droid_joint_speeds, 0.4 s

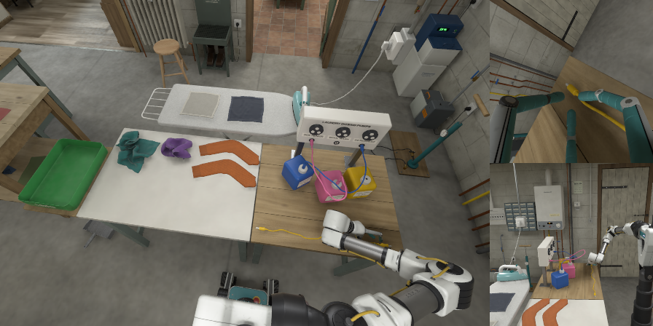R joints 62 65 -110 116 33 -108 -21, 393 -544 61, -1 -81 -59, 1 59 -81, 26, tips 0 -19 200, 17 10 200, -16 10 199. Torso joints 455. Base. Camera 46 0 1146, 52 8 -85, 15 -99 -1

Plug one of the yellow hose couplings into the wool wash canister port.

[-0.04, 0.03, -0.04, -0.11, -0.08, 0.15, -0.04, 0.86, 0.000, 0.000, 0.000, 0.000, 0.000, 0.000, 0.000, 0.000, 0.000, 0.000, 0.000, 0.000, 0.000]
